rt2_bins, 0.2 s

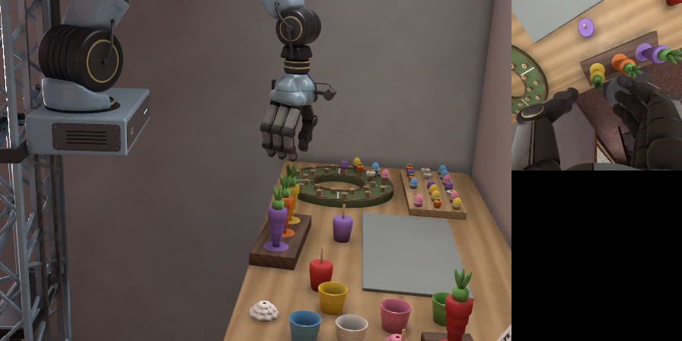R 533 87 217, 0 0 -100, -61 -79 0, 65, tips 0 -45 176, 30 43 178, 0 43 178, -30 43 178. Base. Camera 416 -1494 636, 2 96 -29, 100 -1 3

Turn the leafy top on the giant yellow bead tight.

0 124 127 145 128 128 128 111 128 123 128 128 134 128 128 134 128 128 134 128 128 128 128
